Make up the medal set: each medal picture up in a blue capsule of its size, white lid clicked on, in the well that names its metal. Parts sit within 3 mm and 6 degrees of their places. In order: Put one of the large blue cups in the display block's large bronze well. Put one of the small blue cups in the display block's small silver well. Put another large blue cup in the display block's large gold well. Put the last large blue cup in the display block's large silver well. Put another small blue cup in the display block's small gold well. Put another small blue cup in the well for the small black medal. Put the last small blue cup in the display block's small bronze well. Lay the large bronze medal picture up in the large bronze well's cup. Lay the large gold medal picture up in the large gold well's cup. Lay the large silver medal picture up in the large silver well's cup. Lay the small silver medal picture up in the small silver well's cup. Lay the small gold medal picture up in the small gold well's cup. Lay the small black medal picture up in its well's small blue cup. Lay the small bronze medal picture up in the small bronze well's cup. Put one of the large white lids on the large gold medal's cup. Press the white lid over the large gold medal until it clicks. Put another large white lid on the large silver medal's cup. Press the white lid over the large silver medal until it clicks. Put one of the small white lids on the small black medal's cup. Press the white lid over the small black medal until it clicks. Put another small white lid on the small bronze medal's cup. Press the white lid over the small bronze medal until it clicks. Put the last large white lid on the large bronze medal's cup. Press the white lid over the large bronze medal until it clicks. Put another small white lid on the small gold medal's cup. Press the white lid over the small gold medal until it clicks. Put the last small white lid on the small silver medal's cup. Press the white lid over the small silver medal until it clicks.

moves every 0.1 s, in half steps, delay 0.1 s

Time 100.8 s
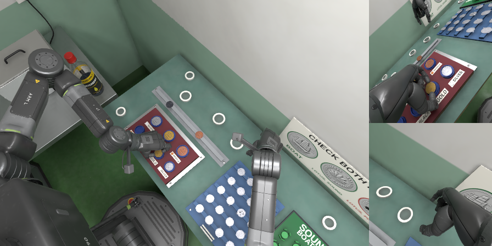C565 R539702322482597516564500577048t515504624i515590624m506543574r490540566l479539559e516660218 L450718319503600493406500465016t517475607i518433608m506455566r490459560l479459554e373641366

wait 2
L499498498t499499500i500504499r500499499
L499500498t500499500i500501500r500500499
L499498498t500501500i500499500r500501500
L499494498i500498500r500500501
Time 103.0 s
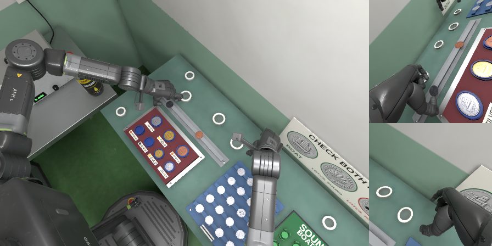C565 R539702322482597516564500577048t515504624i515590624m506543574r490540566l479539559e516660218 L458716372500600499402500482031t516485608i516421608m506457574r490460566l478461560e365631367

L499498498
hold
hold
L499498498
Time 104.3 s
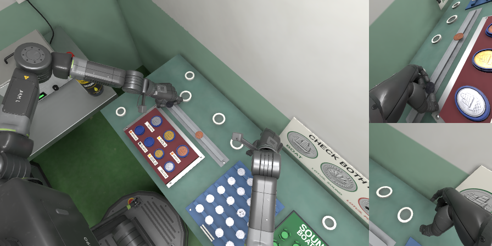C565 R539702322482597516564500577048t515504624i515590624m506543574r490540566l479539559e516660218 L458723374500600500401500483018t517477606i517432607m506457574r490460566l478461560e367635367

Lt500501500i500501500
Lt500498499i500503499m500500499r500500499l501499499
L499496498m500500497r500500497l501500497
L499494498t501496499i501504498l501500497
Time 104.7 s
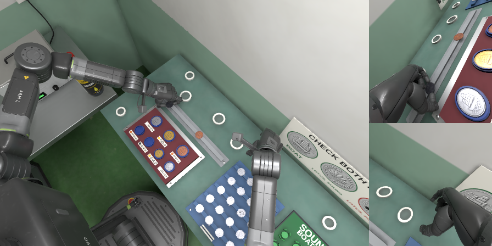C565 R539702322482597516564500577048t515504624i515590624m506543574r490540566l479539559e516660218 L458723374500600500401500483016t517476606i517433608m506457573r490460565l479461559e367635367

L499492498m500500497r500500497
L498486496t500498500m500500497r500500497l500500498
L498470495t499499500m500500497r500499498l500499498
L495456489i500504499
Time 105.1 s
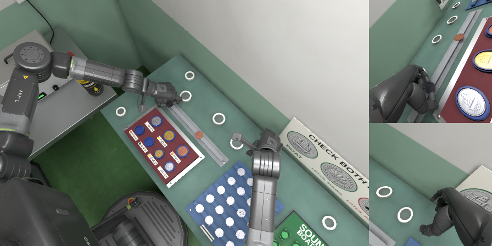C565 R539702322482597516564500577048t515504624i515590624m506543574r490540566l479539559e516660218 L458721373500600500401500483015t517475607i518433608m506457569r490460561l479461555e366634367

L486446469497500499500e473474499
L474446441496500500500t500499499e463474496
L462454414496500500500
L458466398496500500500
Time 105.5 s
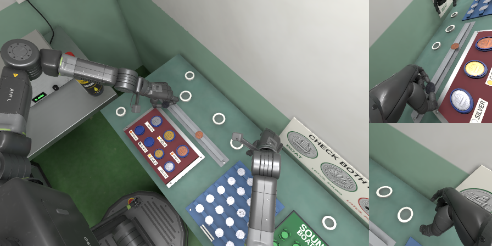C565 R539702322482597516564500577048t515504624i515590624m506543574r490540566l479539559e516659218 L454711364501600498402500483015t517475607i517434608m506457568r490459561l479460555e359629366

L453484392496500500500
L452494390494500501500
L453504394
L458510398496500500500t500498499m500499500r500499499e486518498
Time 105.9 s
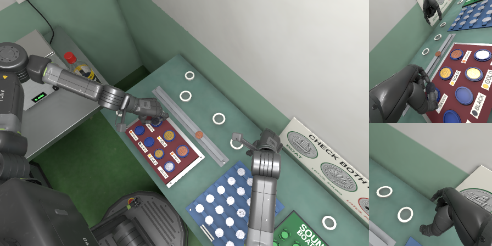C565 R539702322482597516564500577048t515504624i515590624m506543574r490540566l479539559e516659218 L445709344501600495402500482015t517475607i517434608m506457568r490459561l479460555e351633365

L466520419496500500500i501504498m500499499l500500499
L474526441496500500500
L486520469m500500499r500499499
Lt499499499i500503499
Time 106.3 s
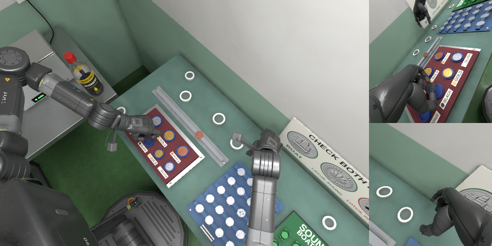C565 R539702322482597516564500577048t515504624i515590624m506543574r490540566l479539559e516660218 L440714332501600493402500482015t517475607i518434608m506456567r490458560l478460554e350636365

hold
L499498498m500500501r500501501
Ll500500501
L499504498
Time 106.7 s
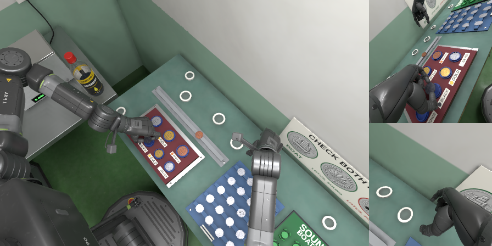C565 R539702322482597516564500577048t515504624i515590624m506543574r490540566l479539559e516660218 L440714331501600493402500482015t517475607i517434608m506456567r490459560l478460554e350636365

L499514498
L499522498
L499520498
L499512498
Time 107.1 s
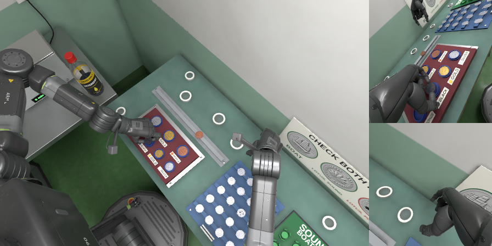C565 R539702322482597516564500577048t515504624i515590624m506543574r490540566l479539559e516660218 L440717331501600493402500482015t517475607i517434608m506456568r490459561l478460555e351638365

hold
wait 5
L498498496
hold
hold
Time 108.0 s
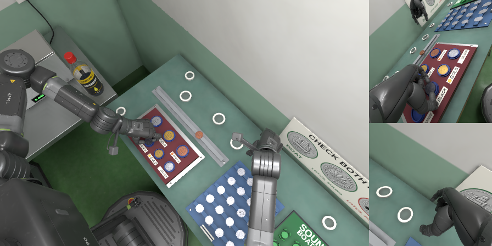C565 R539702322482597516564500577048t515504624i515590624m506543574r490540566l479539559e516660218 L440718331501600493402500483015t517475607i517434608m506456568r490459561l478460555e351639365

hold
Lt500499499i500502499
Li500501500
Lt500501500i500499500
L501494497t500502500i500499500
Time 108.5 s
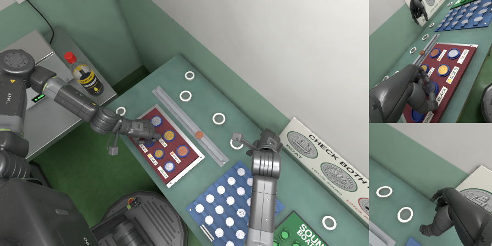C565 R539702322482597516564500577048t515504624i515590624m506543574r490540566l479539559e516660218 L440718331501600493402500482016t517475607i517433608m506456568r490459561l478460555e351639365

L504476498t500503500i500498500
L511460500500498500500t499504500i499495500m500500501r500500501l500500501
L542454506503492501500t499508501i499490500m500500504r500500502l500500502
L578462509504488500500i499490500m500500505r500501503l501501503e582478512
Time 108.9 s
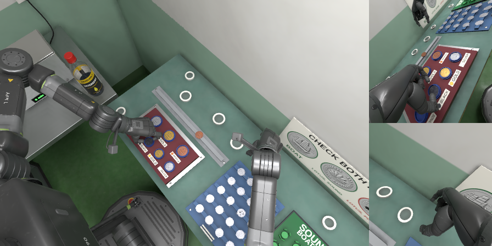C565 R539702322482597516564500577048t515504624i515590624m506543574r490540566l479539559e516660218 L442713332501600493402500480024t516481607i516427608m506456569r490459562l478460556e353636365

L608472512504486500500r500501503
L619484513504484500500m500500503r500500502l501501502
L624494513505482502500r500500502l500500502
L622502514505482502500e624506485
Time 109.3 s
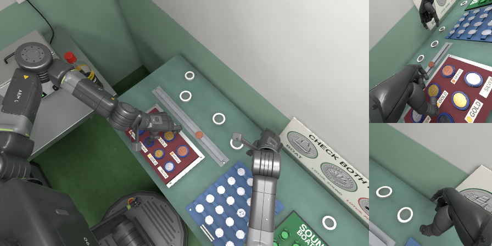C565 R540702322481597516564500577048t515504624i515590624m506543574r490540566l479539559e516660218 L461710334501600496404499472031t516485608i516421608m506456574r490460564l479461559e369634367

L618510514504482500500e619506478
L609520513504484500500
L585534511504486500500
L558534507504490500500
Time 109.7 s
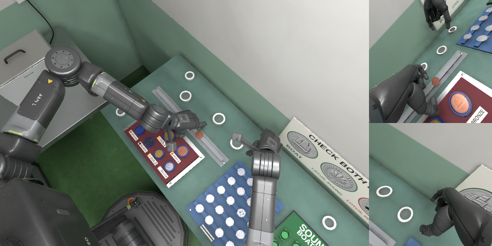C565 R539703322481597516564500577048t515504624i515590624m506543574r490540566l479539559e516660218 L484713337499600498408499461031t516485608i516421608m506456574r490460566l479461560e392636363

L528526503504494498500
hold
L498500501
hold
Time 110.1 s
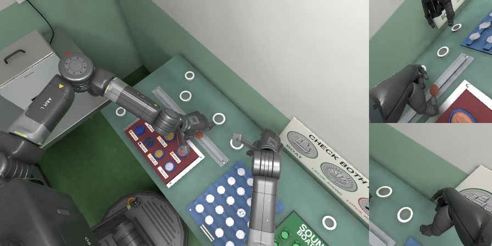C565 R539702322482597516564500577048t515504624i515590624m506543574r490540566l479539559e516660218 L489717338500600500409500458031t516485608i516421608m506456574r490460566l479461560e400640360

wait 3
L498498501
hold
hold
L497512499t501496499i501505500
L497526499
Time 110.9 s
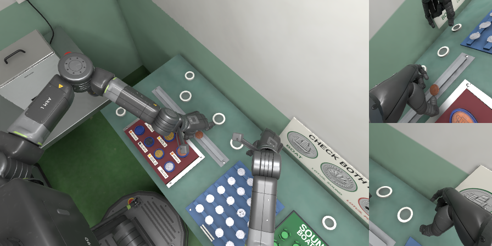C565 R539702322481597516564500577048t515504624i515590624m506543574r490540566l479539559e516660218 L489717338500600500409500458031t516485608i516421608m506456574r490460566l479461560e400640360

L497532499
L498524501t500495500i500505500
L498512501t500496500i500505500
Li500505500
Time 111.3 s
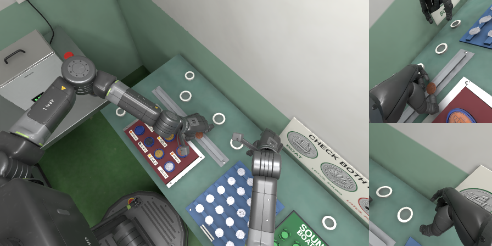C565 R540702322481597516564500577048t515504624i515590624m506543574r490540566l479539559e516660218 L489723338500600500409500458022t516479607i517428608m506456574r490460566l479461560e400644359

L499498498i501505500
Lt501499500i501505500
Lt501497500i501505500
Lt500500499i500501499
